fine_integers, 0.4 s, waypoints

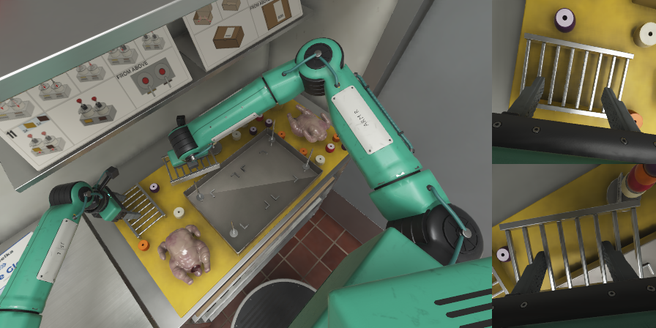R 674 -105 124, 34 -11 -93, -31 -95 0, 72. L 700 135 78, 1 -35 -94, -100 -3 0, 77. Base. Camera 212 73 856, 38 -36 -86, -69 -72 0
67392,-10484,12383,29959,-4825,5575,7250,70043,13467,7793,20641,-19936,3705,7693,0,0,0

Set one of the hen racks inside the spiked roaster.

60005,-17567,12540,27761,-10887,4733,6193,70067,13430,7778,20645,-19939,3700,7693,-2,1,0
